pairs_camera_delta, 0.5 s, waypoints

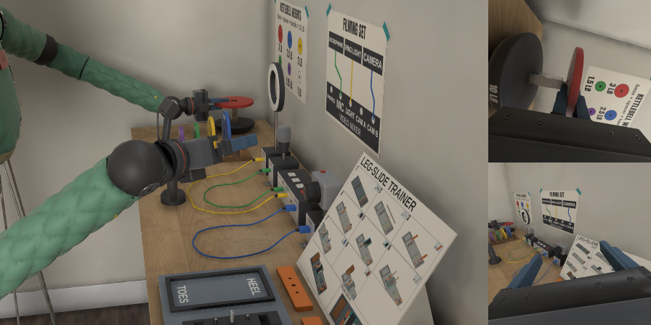R -33 -32 1171, 64 -20 74, 74 -10 -67, 110. L -69 -224 2478, 95 -12 28, -2 -94 -34, 11. Base. Camera 738, -1 -94 -34

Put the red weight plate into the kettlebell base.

R: position x=+0 y=+0 z=+0 rotation rx=+0.1 ry=+0.0 rz=+0.0 | L: position x=+0 y=+8 z=+2 rotation rx=+0.4 ry=+0.3 rz=-1.1 grip=-11 | base forward=+0 left=+0 turn_left=+0.0
